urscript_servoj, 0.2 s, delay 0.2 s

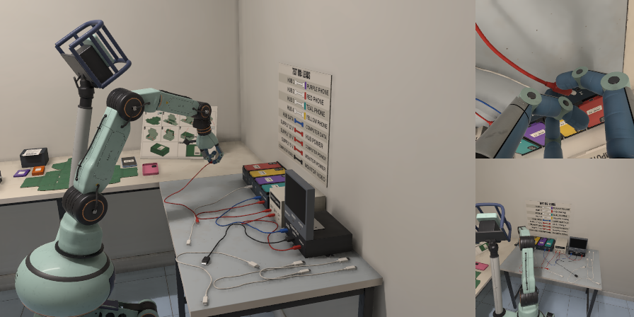R joints -32 11 87 -6 57 -4, 479 278 128, 20 15 -97, 77 59 25, 19, tips 0 28 102, 12 3 134, -12 3 134. Torso joints 74. Base. Camera 170 -1496 710, 22 93 -30, 97 -24 -2
servoj([-0.5571, 0.1837, 1.5171, -0.1040, 0.9950, -0.0758])
rq_move(221)
set_thumb([0.000, 0.028, 0.102])
set_index([0.012, 0.003, 0.134])
set_middle([-0.012, 0.003, 0.134])
set_torso([0.074])
set_base([0.000, 0.000, 0.0000])

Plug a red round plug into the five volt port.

servoj([-0.4489, -0.0364, 1.6311, -0.0800, 1.0964, -0.0928])
rq_move(247)
set_index([0.002, 0.001, 0.128])
set_middle([-0.001, 0.001, 0.127])
set_base([0.000, 0.000, -0.0001])
